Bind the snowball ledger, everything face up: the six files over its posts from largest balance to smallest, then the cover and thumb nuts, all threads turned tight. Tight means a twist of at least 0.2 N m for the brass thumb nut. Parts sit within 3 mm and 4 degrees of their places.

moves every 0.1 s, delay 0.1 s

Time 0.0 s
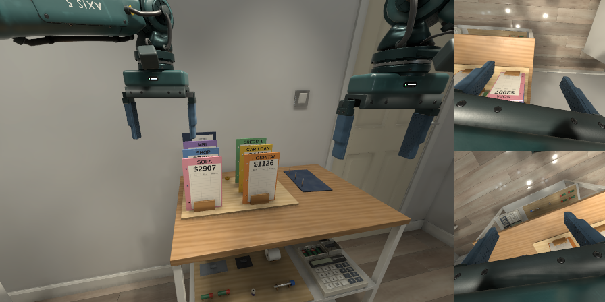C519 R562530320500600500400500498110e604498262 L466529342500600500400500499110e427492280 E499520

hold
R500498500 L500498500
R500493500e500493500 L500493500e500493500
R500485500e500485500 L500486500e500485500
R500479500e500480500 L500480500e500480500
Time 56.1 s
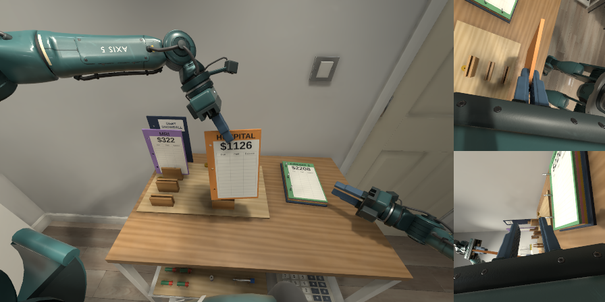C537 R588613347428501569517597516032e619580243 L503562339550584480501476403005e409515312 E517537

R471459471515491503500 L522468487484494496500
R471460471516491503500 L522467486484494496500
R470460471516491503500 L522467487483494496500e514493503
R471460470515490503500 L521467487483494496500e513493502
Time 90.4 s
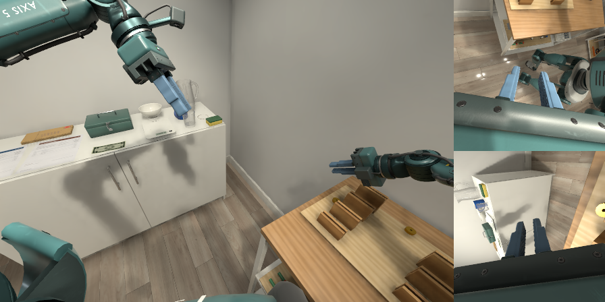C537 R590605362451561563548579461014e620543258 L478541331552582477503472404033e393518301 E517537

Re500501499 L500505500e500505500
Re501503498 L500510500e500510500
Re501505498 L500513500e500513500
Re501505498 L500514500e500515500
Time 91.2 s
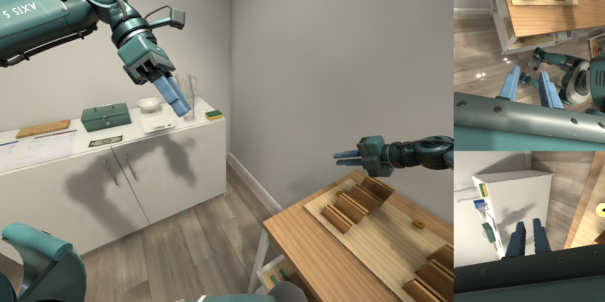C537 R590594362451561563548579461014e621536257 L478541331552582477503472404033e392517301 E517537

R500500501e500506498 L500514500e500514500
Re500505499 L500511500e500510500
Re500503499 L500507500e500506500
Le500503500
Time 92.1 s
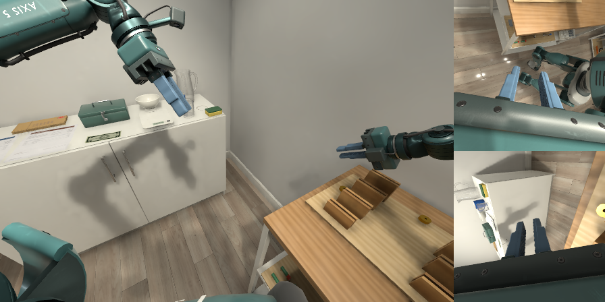C537 R590588362451561563548579461014e621533256 L478541331552582478503472404033e392518300 E517537

E432489
E401484
E381481
E377480
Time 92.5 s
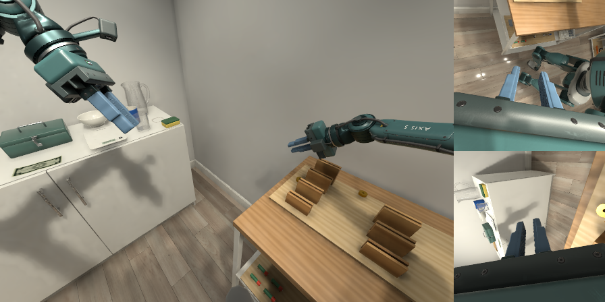C534 R545589384435561545557579477014e607534291 L448542320556582494532472410033e376519265 E500534

E391482
E420487
hold
hold
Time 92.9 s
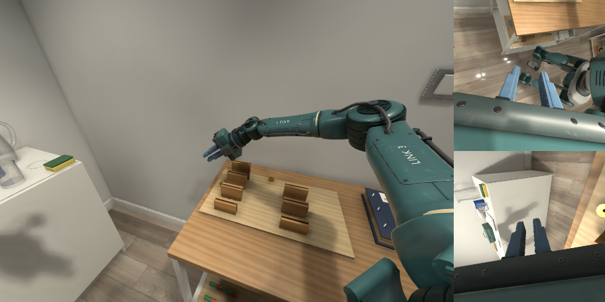C530 R473591388422561512562579504014e568536332 L413544289553583519568472433033e372521207 E474530

hold
hold
hold
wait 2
R514503499499501496526
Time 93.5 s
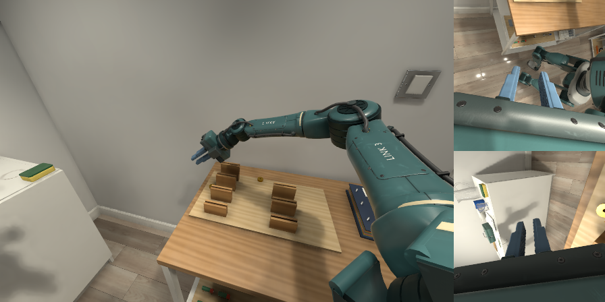C530 R467591387421561509561579507014e564536335 L411544286552583521571472435033e373521202 E472530

R529506497497503491500
R544507495496504487500e523490491
R555510494495505483500e530496489
R560511494495506481500e531501488
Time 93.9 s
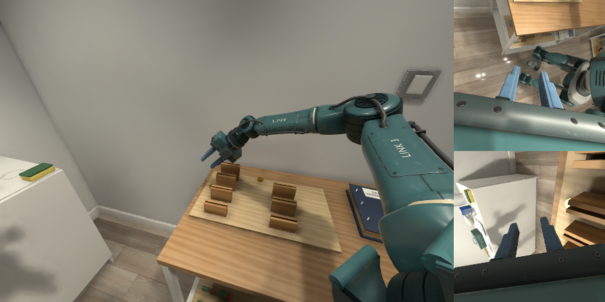C530 R482594386432573510573568500040e570532332 L411544286552582521571472435033e373521202 E472530

R561510494495506481500e529507489
R562511494494506480500e526509489
R563511494494506480500e522506489
R563510493494505480500e520506489
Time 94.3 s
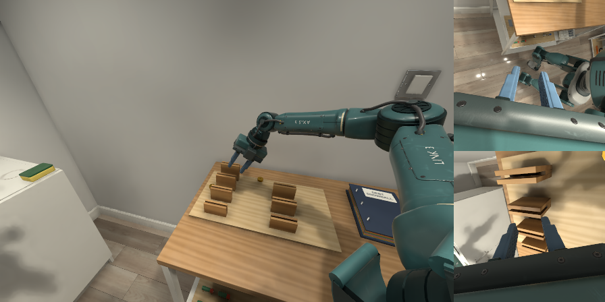C530 R509599383457590509589544488040e584534327 L411544286552582521571472435033e373521202 E472530

R562509493494505480500e517505490
R562509493495506480500e515506491
R561509493495506481500e514507491
R550507494495504485500
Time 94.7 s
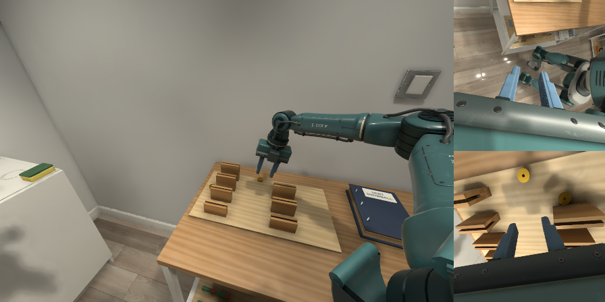C530 R537603380486599504596515477040e592537322 L411544286552582521571472435033e373521202 E472530

R535504496496503489500
R519502498498502493500
hold
hold
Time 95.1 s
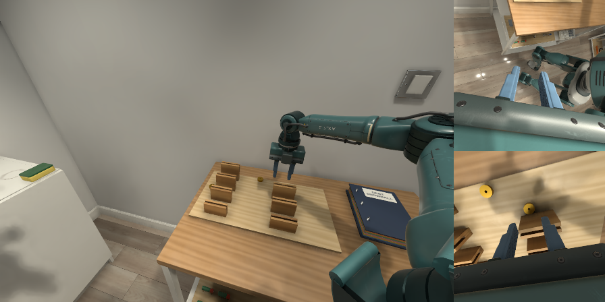C530 R550604379500600500596500473040e595538320 L411544286552582521571472435033e373521202 E472530

hold
hold
hold
R500501500
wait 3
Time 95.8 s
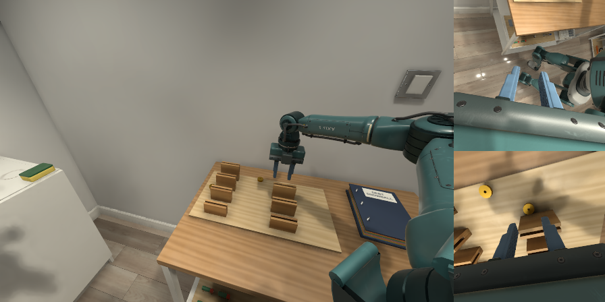C530 R550605379500600500596500473040e595538320 L411544286552583521571472435033e373521202 E472530

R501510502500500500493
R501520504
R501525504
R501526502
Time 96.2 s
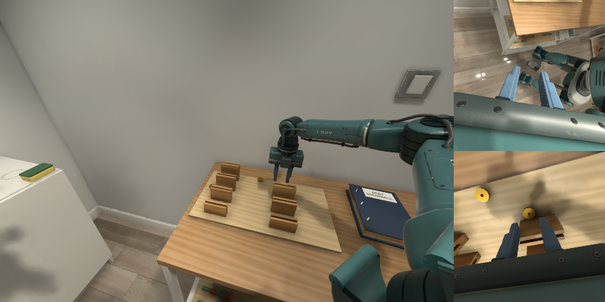C530 R550611380500600500596500473033e594539321 L411544286552583521571472435033e373521202 E472530

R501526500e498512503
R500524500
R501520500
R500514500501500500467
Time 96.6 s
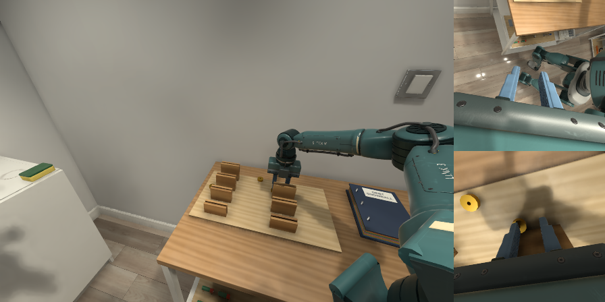C530 R550622380500600500596500473033e593543322 L411544286552583521571472435033e373521202 E472530

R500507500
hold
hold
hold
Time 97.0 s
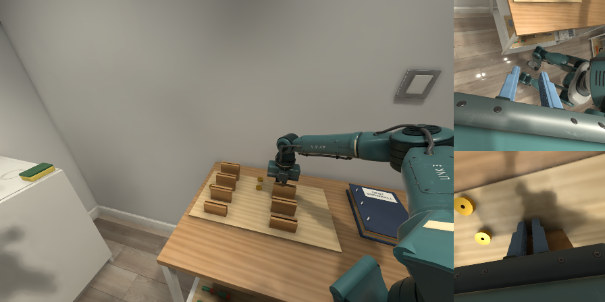C530 R550624380500600500596500473006e592544323 L411544286552582521571472435033e373521202 E472530

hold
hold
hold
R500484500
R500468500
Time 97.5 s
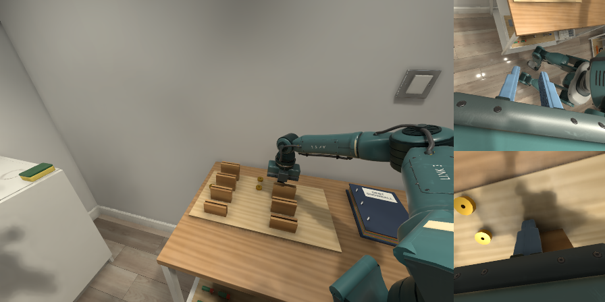C530 R550624380500600500596500473000e592544323 L411544286552583521571472435033e373521202 E472530

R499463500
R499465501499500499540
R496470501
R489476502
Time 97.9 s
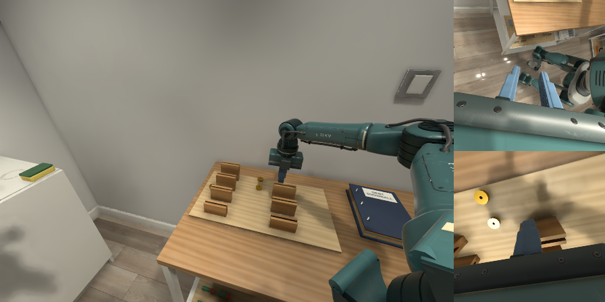C530 R550609380500600500596500473000e594541321 L411544286552582521571472435033e373521202 E472530

R474486505
R461496509e471490518
R461510508
R469521506
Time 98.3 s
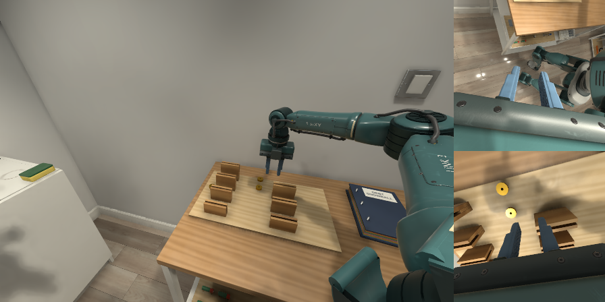C530 R539602382501600500596499473034e587537325 L411544286552583521571472435033e373521202 E472530

R483524503
R495520501
R500511500
hold
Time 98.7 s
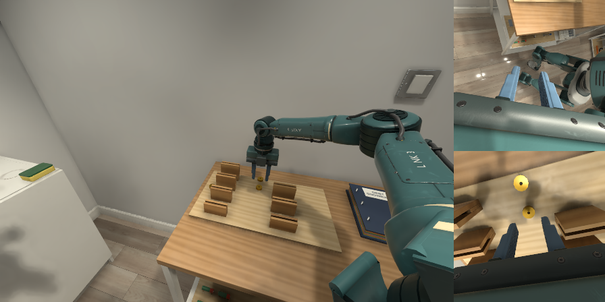C530 R531612384501600499596499473040e579540330 L411544286552583521571472435033e373521202 E472530

hold
R501510501500503501500
R501519503500506501500
R501522502500505500500
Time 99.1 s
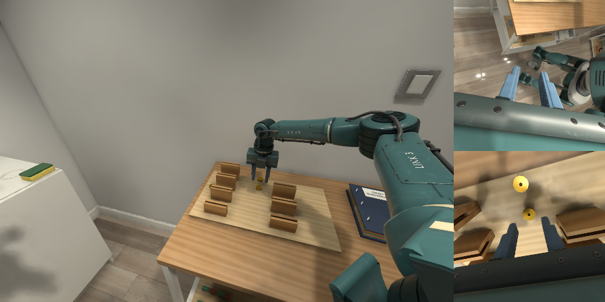C530 R531614384500600500596500471040e579541330 L411544286552582521571472435033e373521203 E472530

R500521501
R500516501501501500500
R500511500500501500460
R500506499500500500500
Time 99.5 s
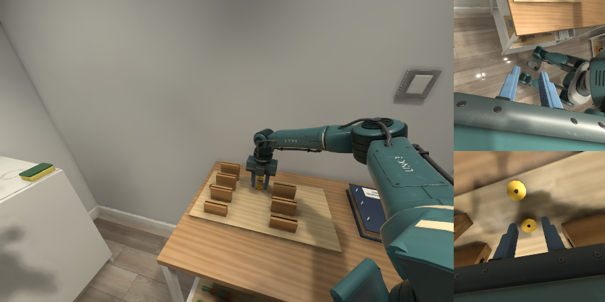C530 R531623385500600500594500466040e578544331 L411544286552583521571472435033e373521202 E472530

hold
hold
hold
hold
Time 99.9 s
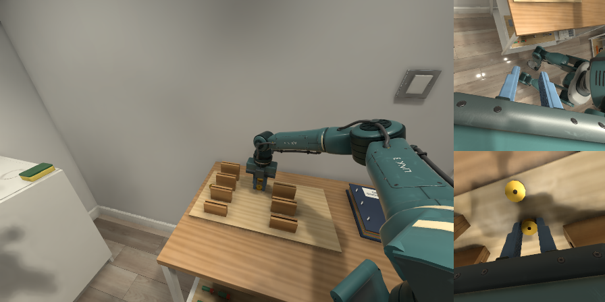C530 R531624385500600500594500466025e577545331 L411544286552582521571472435033e373521202 E472530

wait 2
R500490500
R500480500
R500476500
R500476501500499500500
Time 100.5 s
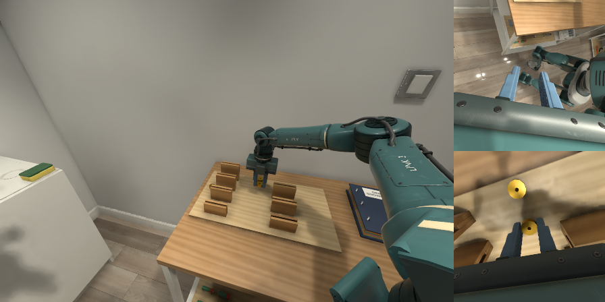C530 R531619385500600500594500466025e578543331 L411544286552582521571472435033e373521203 E472530

R502477500500492500500
R507476499500483500500
R521476498499474500500e515490491
R536479497499466500500
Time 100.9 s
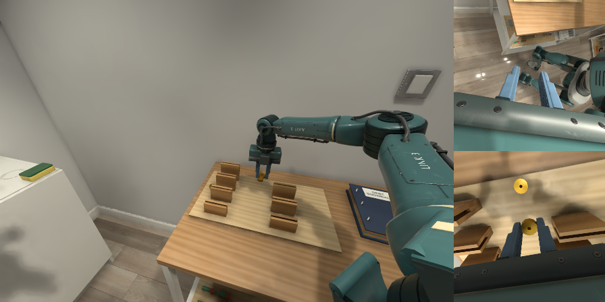C530 R534608385500600500599500485025e581540329 L411544286552582521571472435033e373521202 E472530

R545488496500463500500
R550497495500462500500
R551500495499462499500
R551500495500462499500
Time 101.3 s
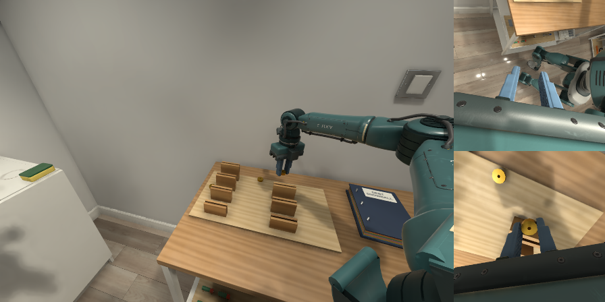C530 R554604383500600500592500540025e594540321 L411544286552582521571472435033e373521202 E472530

R550500495500462500500
R551500495500462500500
R551500496499462500500
R550500496499462500500
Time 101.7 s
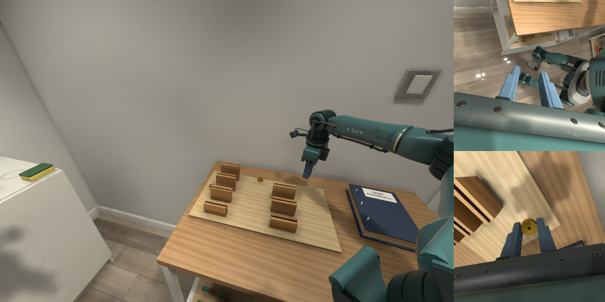C530 R577604381500600500554500584025e604544312 L411544286552582521571472435033e373521202 E472530

R550500495500462499500
R551500495500462499500
R551499495500462500500
R551500495500461500500
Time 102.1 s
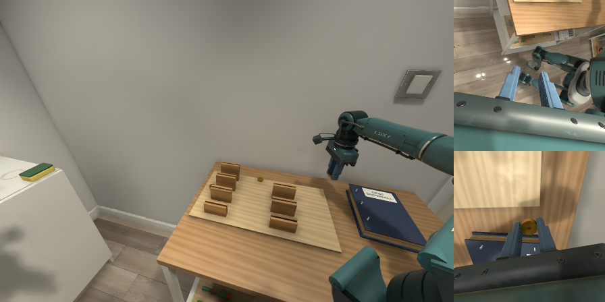C530 R600604379500600500499500600025e610547305 L411544286552582521571472435033e373521202 E472530

R551500495500461499500
R548501495499463499500
R535506497499470500500
R519509499500478500500
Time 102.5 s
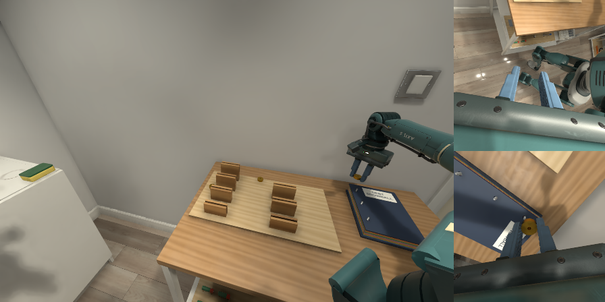C530 R621604377499600499446500584025e612548302 L411544286552582521571472435033e373521202 E472530

R507507500500488499500
hold
hold
hold
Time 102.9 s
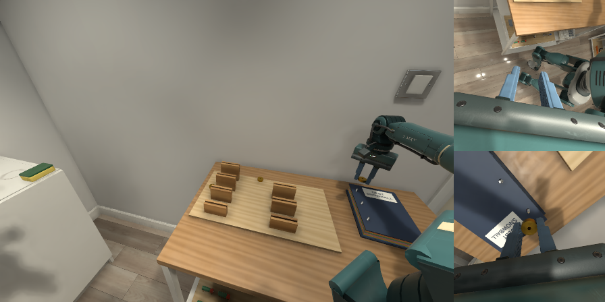C530 R624607377500600500434500575025e611548303 L411544286552582521571472435033e373521202 E472530

R497508497500502500500
R494516495501503500500
R496516496501503500500
R499511498
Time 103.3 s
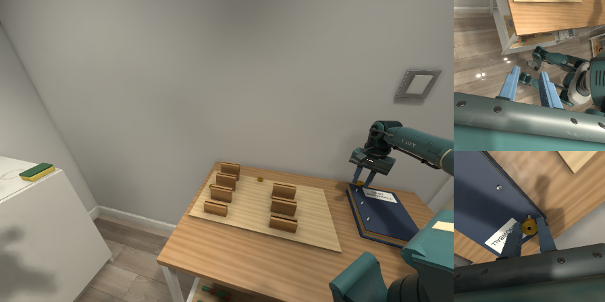C530 R623611375501600500436500577025e612549301 L411544286552583521571472435033e373521202 E472530

R500507500
R500505500
R500505500
R500505500
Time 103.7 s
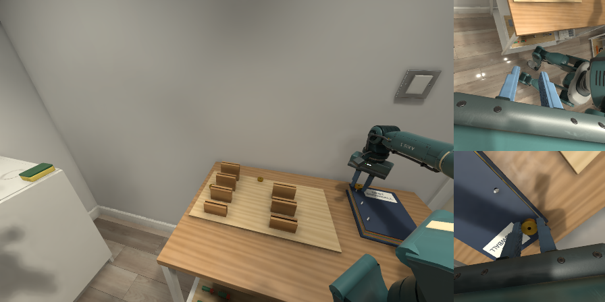C530 R622614375500600500437500578025e612549301 L411544286552583521571472435033e373521202 E472530

R500505500
R500505500
R500504500
R500503500499504500500
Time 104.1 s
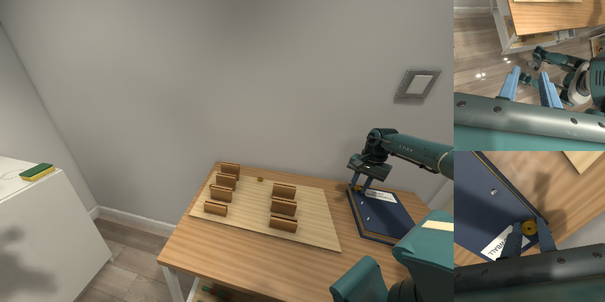C530 R622617375500600500437500578025e612549301 L411544286552583521571472435033e373521202 E472530

R500502500500524500500
R500502500500545500500
R500502500500554500500
R500502500500556500500
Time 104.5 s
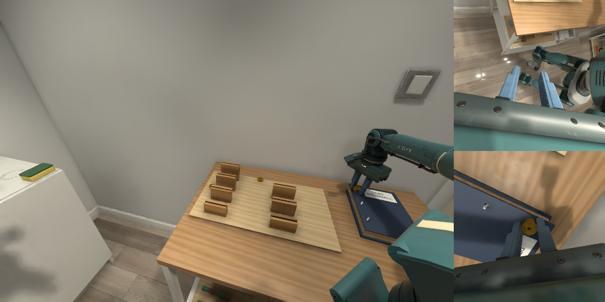C530 R623617375500600500478500598025e612549302 L411544286552582521571472435033e373521203 E472530

R500502500501557500500
R500502500501557500500
R501502500501556500500
R501502500501556500500
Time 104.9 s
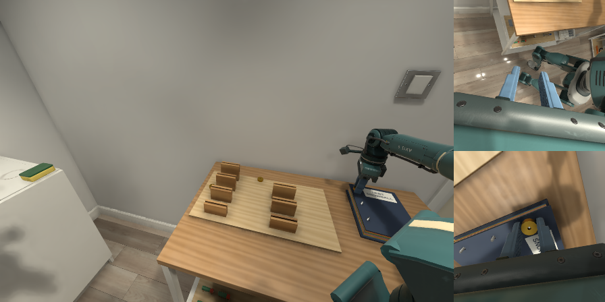C530 R622617375500600500560500580025e612549302 L411544286552582521571472435033e373521203 E472530

R501502500501556500500
R501502500501557499500
R501502500500557499500
R501502500500557499500
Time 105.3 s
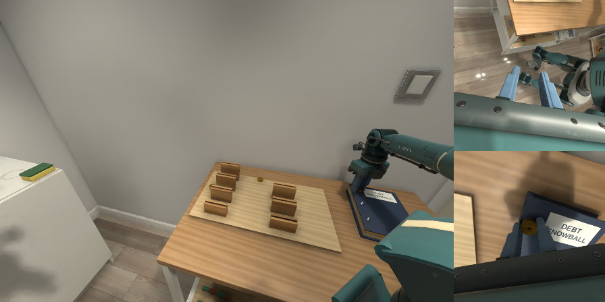C530 R622617375500600500600500508025e612549302 L411544286552582521571472435033e373521203 E472530

R501502500500556499500
R501502500500556499500
R501501500500557499500
R501501500500557499500
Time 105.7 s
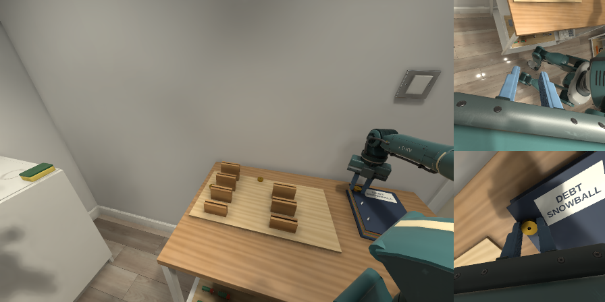C530 R622617375499600500571500430025e612549302 L411544286552582521571472435033e373521203 E472530

R501501500500556499500
R501501500500556499500
R501501500500556499500
R501501500500556499500
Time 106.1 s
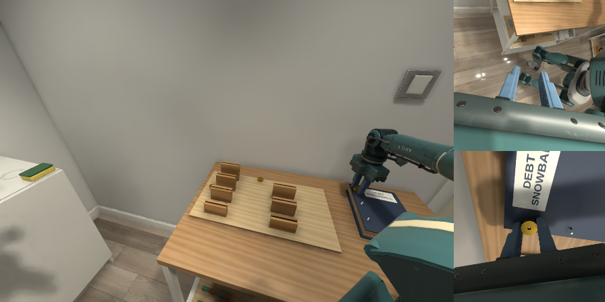C530 R622617375499600500493500400025e612549302 L411544286552582521571472435033e373521202 E472530

R501501500501556499500
R500501500501552499500
R500501499500532500500
hold
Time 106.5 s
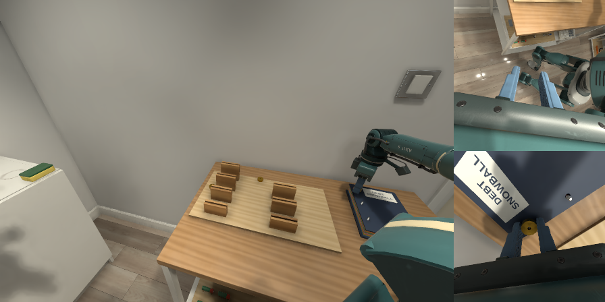C530 R622617375500600500424500434025e612549302 L411544286552582521571472435033e373521202 E472530

R500501499500501500500
hold
R500501499500500500510
R500501499500500500509
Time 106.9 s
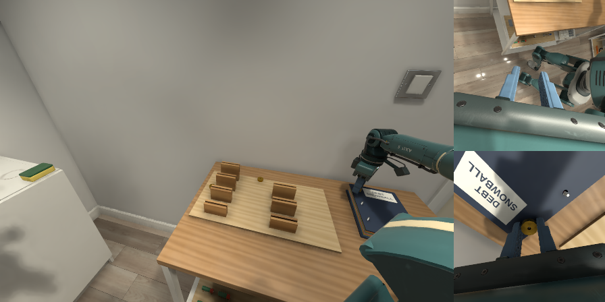C530 R622617375500600500422500438025e612549302 L411544286552582521571472435033e373521202 E472530

R500501500
hold
R500500501500495500500
R500498501500475500500
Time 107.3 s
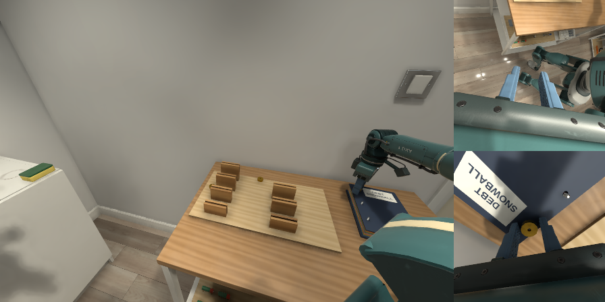C530 R622618375500600500422500437034e612549301 L411544286552582521571472435033e373521202 E472530

R500497500500453500500
R500498500500443500500
R500500500499442500500
R500500500499442500500
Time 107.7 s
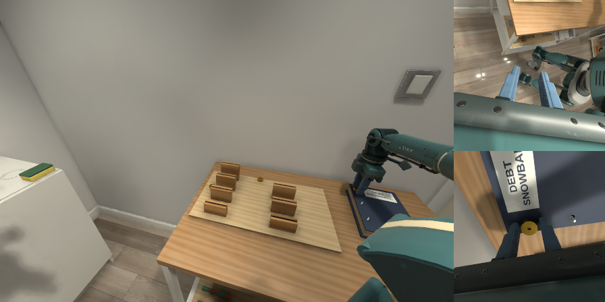C530 R622617375500600500482500402034e612549301 L411544286552582521571472435033e373521202 E472530

R500500500500442500500
R500500500500441500500
R500500500500441500500
R500500500499442500500
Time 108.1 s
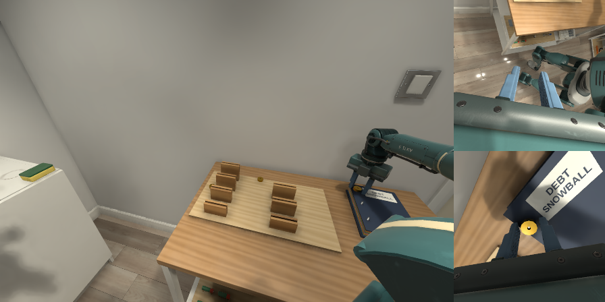C530 R622617375500600500565500424034e612549301 L411544286552582521571472435033e373521202 E472530

R500499500499442500500
R500500500500442500500
R500500500500442501500
R500500500499441501500
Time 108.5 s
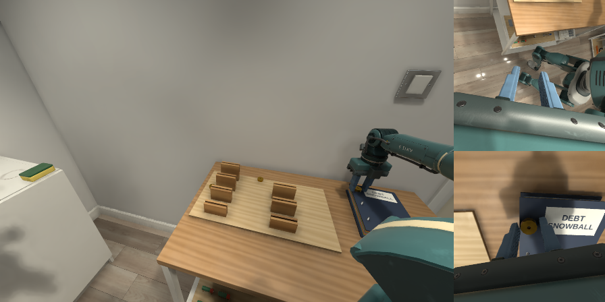C530 R622617375500600500600500503034e612549301 L411544286552582521571472435033e373521202 E472530

R500500500499441500500
R500500500500442500500
R500500500500442500500
R500500500500442500500
